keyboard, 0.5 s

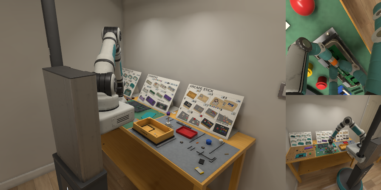R -176 580 1270, 0 100 0, -61 0 79, 22, tips 0 -19 132, 101 -33 139, 11 16 132, -11 15 132, -101 -33 138. Base. Camera 1465, 0 31 95, 100 -1 0

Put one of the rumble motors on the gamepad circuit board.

> d1 f4 x3
